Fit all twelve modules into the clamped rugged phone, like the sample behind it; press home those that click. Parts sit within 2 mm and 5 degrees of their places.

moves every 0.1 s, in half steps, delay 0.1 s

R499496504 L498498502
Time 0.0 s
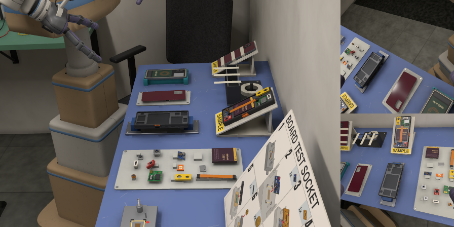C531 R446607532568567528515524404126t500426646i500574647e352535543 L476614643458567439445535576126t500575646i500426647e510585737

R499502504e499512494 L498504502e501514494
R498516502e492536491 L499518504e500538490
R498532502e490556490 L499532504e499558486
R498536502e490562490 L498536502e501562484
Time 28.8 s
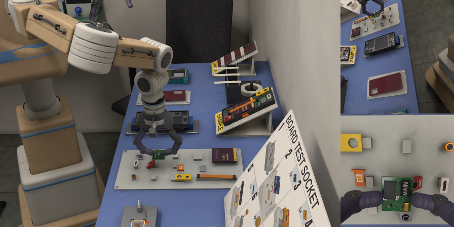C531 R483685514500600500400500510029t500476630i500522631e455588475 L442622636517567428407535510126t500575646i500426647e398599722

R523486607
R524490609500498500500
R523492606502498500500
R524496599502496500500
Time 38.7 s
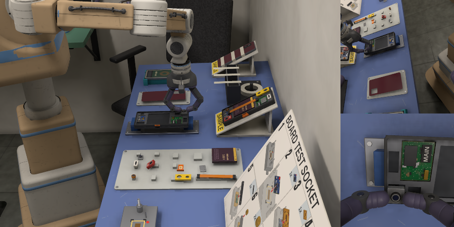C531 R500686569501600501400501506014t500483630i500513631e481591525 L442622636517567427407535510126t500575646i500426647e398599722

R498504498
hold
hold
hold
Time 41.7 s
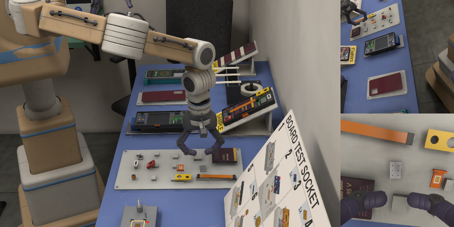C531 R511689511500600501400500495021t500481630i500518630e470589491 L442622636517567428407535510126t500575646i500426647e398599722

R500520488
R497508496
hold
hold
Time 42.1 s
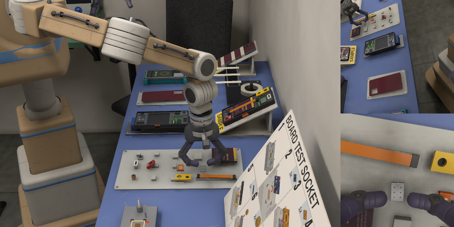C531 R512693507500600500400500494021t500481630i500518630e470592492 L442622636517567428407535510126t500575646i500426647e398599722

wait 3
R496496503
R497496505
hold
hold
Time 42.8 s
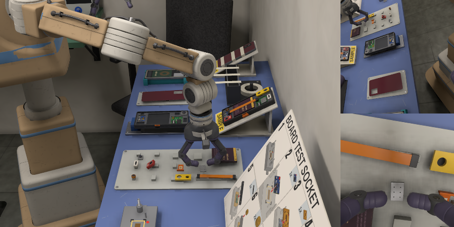C531 R512693508500600500400500494021t500481630i500518630e470592492 L442622636517567428407535510126t500575646i500426647e398599722

hold
R494504501t500501499i500498499
R494512501502500502500t500503499i500495498e506506511
R496514501t500501500i500498500e507508513
R498510500t500502499i500496499e506508511
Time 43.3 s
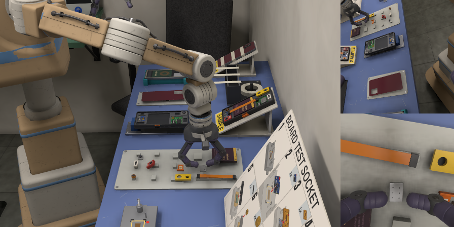C531 R512695508499600500400500494018t500482629i500517630e470592492 L442622636517567428407535510126t500575646i500426647e398599722

R496504501t500499501i500502502e504504507
Ri500502501
hold
hold
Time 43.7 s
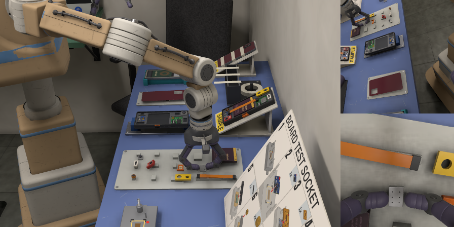C531 R512697508499600501400499494017t500482630i500516630e470593493 L442622636517567427407535510126t500575646i500426647e398599722

Rt500506500i500495500
Ri500495500
Ri500495500
Rt500499499i500499499
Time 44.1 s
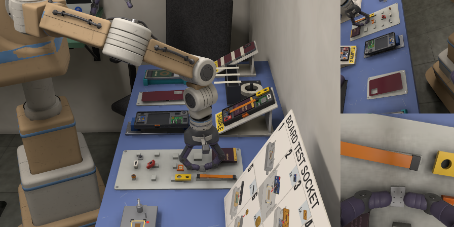C531 R512697508499600501400499494012t500486630i500515631e470593493 L442622636517567428407535510126t500575646i500426647e398599722

Rt500501498i500495497
Rt500502498i500494497
R498496502
R498486502t500503499
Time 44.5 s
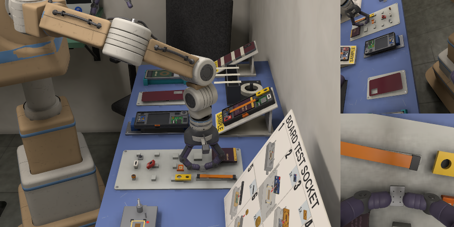C531 R512697508499600501400499494011t500485629i500514630e470593493 L442622636517567428407535510126t500575646i500426647e398599722

R496472503t500504498i500494497
R493458514t500505498i500493497
R487450529500502500500i500492496
R482454553500504500500
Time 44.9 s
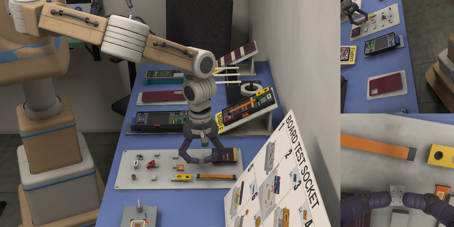C531 R511691510500600501400500494011t500486630i500513630e470590491 L442622636517567428407535510126t500575646i500426647e398599722

R476460574500506500500
R471468589498506500500
R469476598498506500500
R467484602500506500500
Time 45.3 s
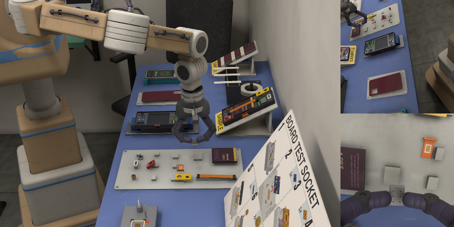C531 R506683526500600500400500498011t500486630i500513630e471587493 L442622636517567427407535510126t500575646i500426647e398599722

R465490603500506500500e528498558
R466496594500506502500e527500562
R471500587500506502500e523504563
R474504576
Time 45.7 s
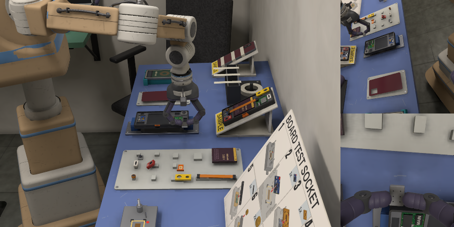C531 R500682546500600500400500503011t500486630i500513630e476586504 L442622636517567427407535510126t500575646i500426647e398599722

R479506559502504500500
R485510540
R490510522
hold
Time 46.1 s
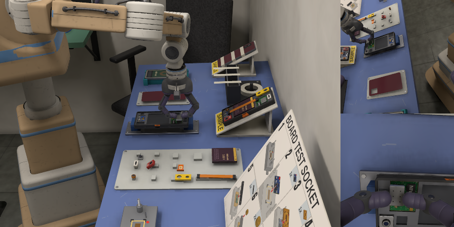C531 R497685558500600500400500505011t500486630i500513630e479588513 L442622636517567427407535510126t500575646i500426647e398599722

hold
R498498498
hold
hold
hold
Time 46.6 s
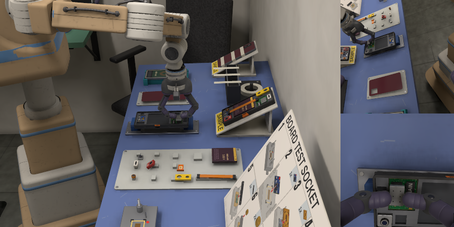C531 R496685558500600500400500505011t500486630i500513630e480589514 L442622636517567427407535510126t500575646i500426647e398599722

R500498498
R499498496t500506497
hold
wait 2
R498500500499500496500
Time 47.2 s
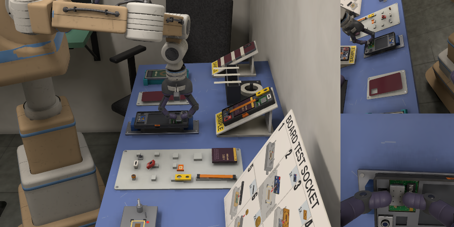C531 R497685558500600500400500505011t500486630i500513631e479589514 L442622636517567427407535510126t500575646i500426647e398599722

R496502503501500494500
R496504503
R498504500
R498502500
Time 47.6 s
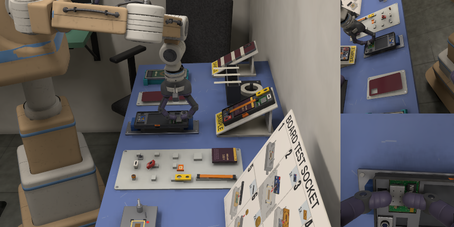C531 R497686558503600501400503505011t500486630i500513631e479590514 L442622636517567427407535510126t500575646i500426647e398599722

R498500500
hold
R496498499
hold
hold
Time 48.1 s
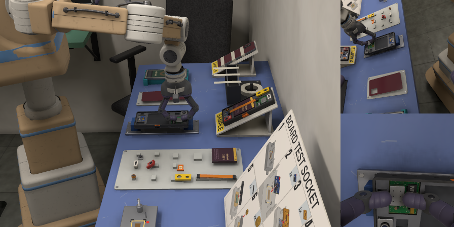C531 R497687558503600501400503505011t500486630i500513631e479590514 L442622636517567427407535510126t500575646i500426647e398599722

Rt500504497i500494497
Rt500501499i500498499
Rt500499500i500501500
Rt500497500i500503500
Rt500497500i500504500
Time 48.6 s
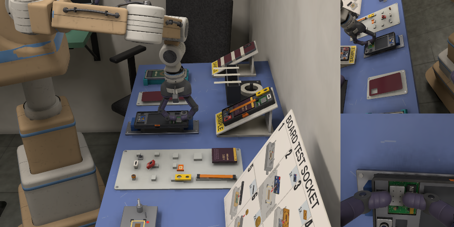C531 R496687558503600501400502505012t500485630i500514630e479590514 L442622636517567427407535510126t500575646i500426647e398599722

Ri500503500
hold
hold
R498496500
R498492500
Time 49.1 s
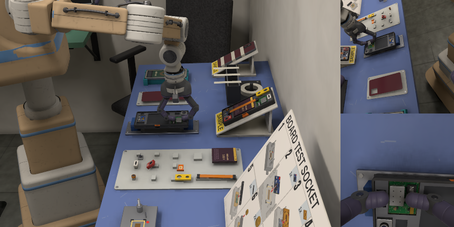C531 R496687558503600501400502505018t500483630i500517631e479590514 L442622636517567427407535510126t500575646i500426647e398599722

R498486498500500498500
hold
hold
hold
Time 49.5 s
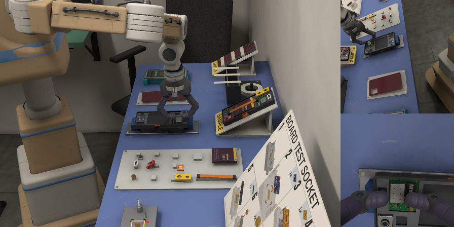C531 R497686558503600501400503505018t500483630i500517631e479590513 L442622636517567427407535510126t500575646i500426647e398599722

Rt500506500i500495500
R496496501
Ri500495500
Rt500504500i500495500
Ri500495500
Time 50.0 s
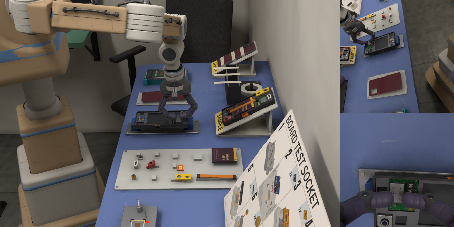C531 R496685558503600501400503505007t500488630i500512631e479590513 L442622636517567427407535510126t500575646i500426647e398599722

Rt500503500i500495500
Rt500504500i500495500
Rt500504500i500495500
R498500498t500500499i500499500
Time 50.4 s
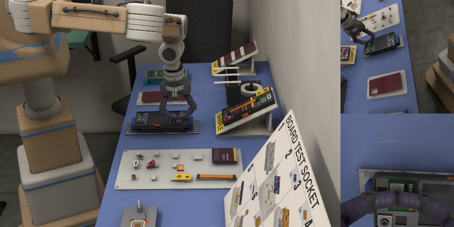C531 R496685558503600501400503505000t500492630i500507631e479589513 L442622636517567427407535510126t500575646i500426647e398599722

R498506500500500502500t500502498i500496497
R498516500i500496497
R498524500i500496498
R496526499t500504499i500493498
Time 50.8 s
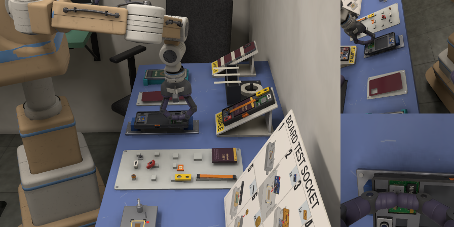C531 R497687558503600501400502505000t500493628i500505629e479590514 L442622636517567427407535510126t500575646i500426647e398599722

Rt500509496i500485493
R496514499t500514493i500478487
R498502498t500514493
R498498498
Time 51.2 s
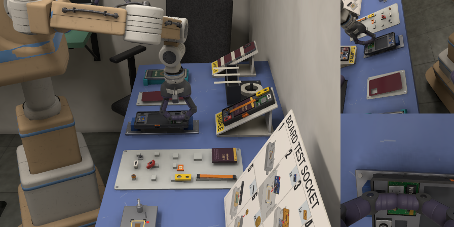C531 R496688558503600501400503505000t500494627i500505628e479591514 L442622637517567427407535510126t500575646i500426647e398599722

R497498496i500479486
Rt500513491i500478485
hold
R496500499
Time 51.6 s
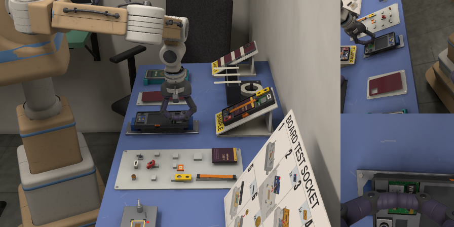C531 R496687558502600501400502505000t500494628i500505629e479591514 L442622637517567427407535510126t500575646i500426647e398599722

R496494499t500511492i500481486
R496486499t500503497i500493494
R493478493t500493501i500507500
R484476481498500500500t500489502i500512502
R468480463494500501500
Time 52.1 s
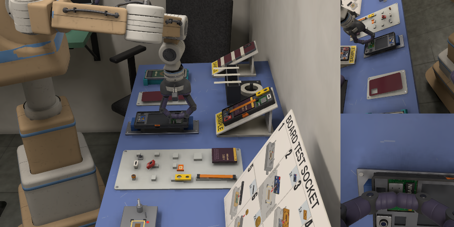C531 R496685558502600501400502505000t500492628i500505628e479590513 L442622636517567427407535510126t500575646i500426647e398599722

R453486446492500502500
R441492430490500502500t500498500e485492456
R433498421488500502500e483494456
R431504420486500503500i500501500e481502455
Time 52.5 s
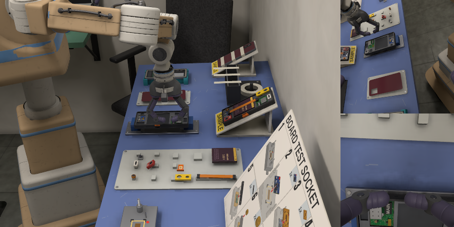C531 R487682547502600496400502505016t500483630i500516631e476587504 L442622636517567427407535510126t500575646i500426647e398599722

R433510421486500503500e480510459
R441518428488500502500e481512467
R449524439491500504500
R460528455493500504500
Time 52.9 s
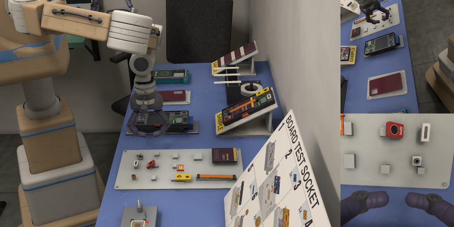C531 R474685530501599487400501505017t500483630i500517631e472589495 L442622636517567427407535510126t500575646i500426647e398599722

R474530473494500501500
R485526485
hold
hold
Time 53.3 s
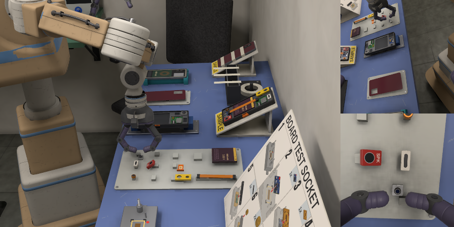C531 R468691523499599483400500505017t500483630i500517631e470593492 L442622636517567427407535510126t500575646i500426647e398599722

hold
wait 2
R498498502
hold
R496498503
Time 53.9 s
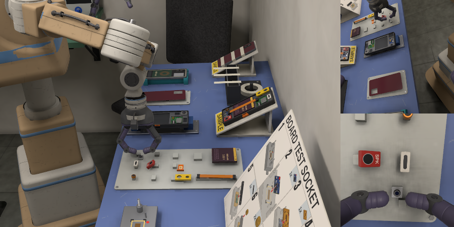C531 R468692523499599483400500505017t500483630i500517631e470593492 L442622636517567427407535510126t500575646i500426647e398599722

hold
hold
R498506500
R498514500
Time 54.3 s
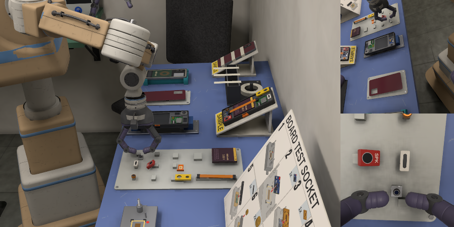C531 R468692523499599483400500505017t500483630i500517631e470593492 L442622636517567427407535510126t500575646i500426647e398599722

R498516500
R498512500500498500500
R498506498
hold
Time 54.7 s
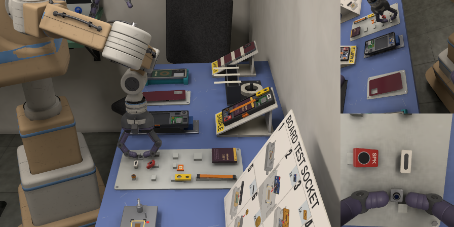C531 R468696523499598483400500504017t500483630i500517631e470595493 L442622636517567427407535510126t500575646i500426647e398599722

hold
hold
Rt500505500i500495500
hold
Rt500505500i500495500
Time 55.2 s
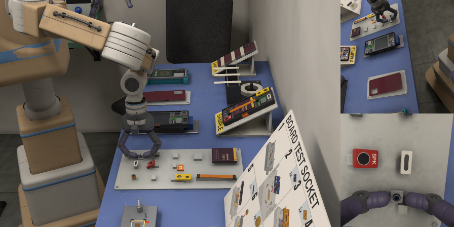C531 R468696523499599483400500504013t500485630i500515631e470595493 L442622636517567427407535510126t500575646i500426647e398599722

Rt500504500i500495500
Rt500500499i500497498
Rt500501498i500494497
R498494500
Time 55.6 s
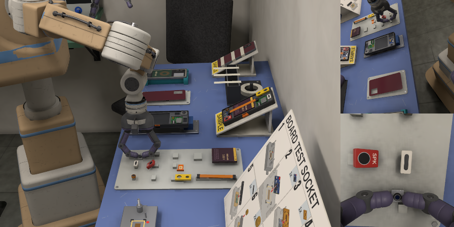C531 R468695523499599483400500504009t500487630i500513631e470595493 L442622636517567427407535510126t500575646i500426647e398599722

R498482500t500504498i500493497
R502466510500492500500t500505498
R511452524502478500500t500506497i500493496
R526450548504456501500i500491496
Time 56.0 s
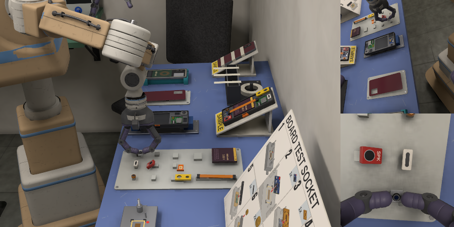C531 R468691525500599483400500500009t500486630i500512631e470593493 L442622636517567427407535510126t500575646i500426647e398599722

R541458573505430503500e533462555
R553468591504412501500e538462578
R561476604504398499500e535468583
R560486604502396498500e528484578
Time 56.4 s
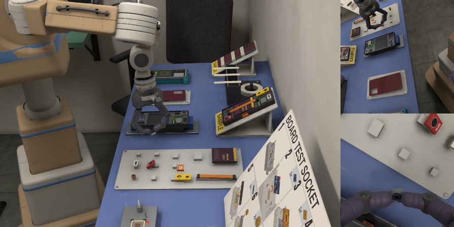C531 R478683541506599488414499448009t500486630i500512631e476586503 L442622636517567428407535510126t500575646i500426647e398599722

R559492602501398496500
R554498595501404496500
R544506579499420494500
R534510560499438494500
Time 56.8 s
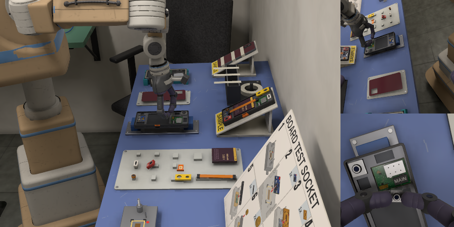C531 R491683562514599496469500405009t500486630i500512632e481584519 L442622636517567427407535510126t500575646i500426647e398599722

R522512536499462494500
R510510518499480496500
R501504506502492498500
hold
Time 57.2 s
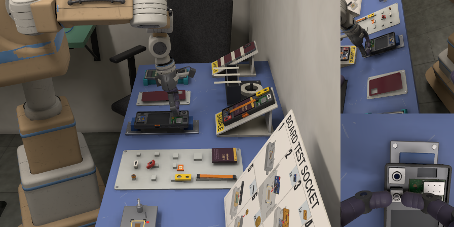C531 R496685570517599498494499400009t500486630i500512632e481585527 L442622637517567427407535510126t500575646i500426647e398599722

hold
R500498498500500500500
hold
R498498498
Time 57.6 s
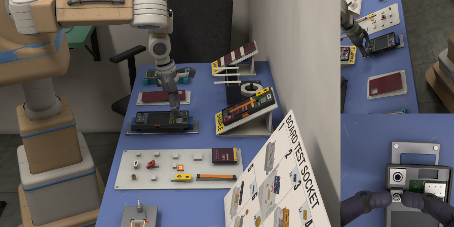C531 R496685570517598499495500400009t500486630i500512632e481586526 L442622636517567427407535510126t500575646i500426647e398599722

R496500499499502504500
R496502499499504506500
R498504500
R498504500
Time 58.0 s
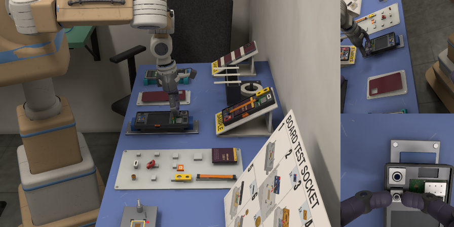C531 R495686570515599498493499400009t500486630i500512632e482586527 L442622637517567427407535510126t500575646i500426647e398599722

R498502498
R498500498
hold
hold
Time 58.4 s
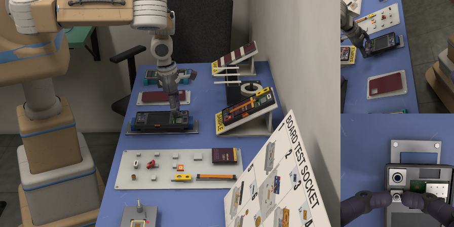C531 R495687570514599498493499400009t500486630i500512632e482587527 L442622636517567427407535510126t500575646i500426647e398599722

Ri500491494
hold
R497500496
hold
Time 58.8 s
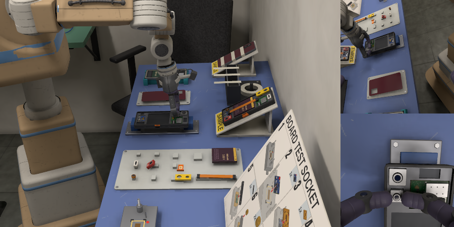C531 R495687570514599498493499400009t500486630i500512631e482587527 L442622637517567427407535510126t500575646i500426647e398599722

hold
Rt500503499i500495498
Rt500500501i500499500
Rt500498500i500502500
Rt500495500i500505500
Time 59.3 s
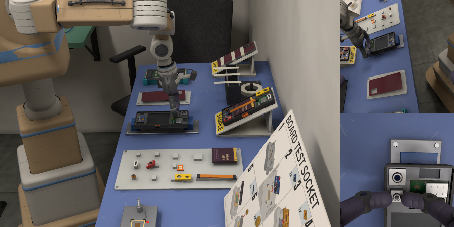C531 R495687570514599499493500400009t500486630i500512632e481587527 L442622637517567427407535510126t500575646i500426647e398599722

Rt500490501i500510500
Rt500489501i500508499
Rt500491501
Rt500493501
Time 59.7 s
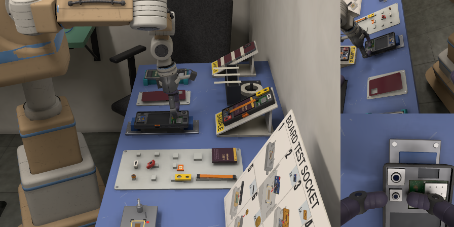C531 R495687569514599498493499400023t500480629i500519631e481587526 L442622636517567427407535510126t500575646i500426647e398599722

Rt500499500
Rt500503500
R498492498t500504500
R498484498t500503500
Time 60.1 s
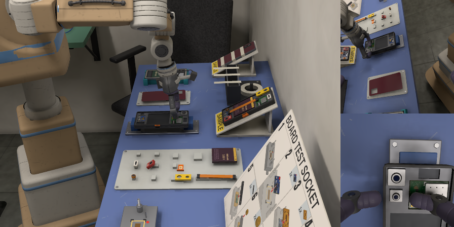C531 R495687569514599498493499400029t500475630i500521630e481587527 L442622637517567427407535510126t500575646i500426647e398599722

R495480493
R488480482
R481482465500500498500
R469486445499500496500
